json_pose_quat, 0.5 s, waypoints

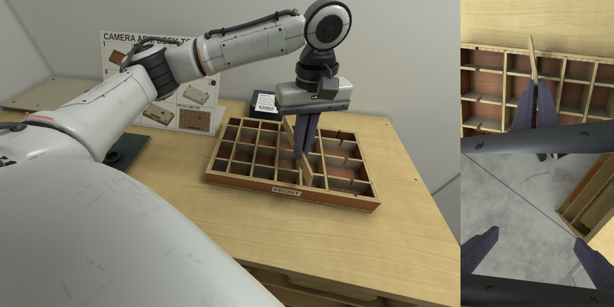R 335 -368 161, 0 0 -100, 53 85 0, 128. L 491 148 123, 0 -12 -99, -68 73 -9, 5. Base. Head 41 46. Camera 131 53 464, 52 46 -72, 66 -75 0
{"right": {"position": [0.335, -0.368, 0.161], "rotation": [0.002, 0.277, 0.961, 0.000], "gripper": 0.128}, "left": {"position": [0.491, 0.148, 0.123], "rotation": [0.023, 0.366, -0.929, 0.057], "gripper": 0.005}, "base": [0.000, 0.000, 0.000], "head": [0.722, 0.803]}

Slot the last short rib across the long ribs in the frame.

{"right": {"rotation": [0.001, 0.277, 0.961, 0.001]}, "left": {"position": [0.586, 0.046, 0.111], "rotation": [0.010, 0.254, -0.965, 0.072], "gripper": 0.000}}
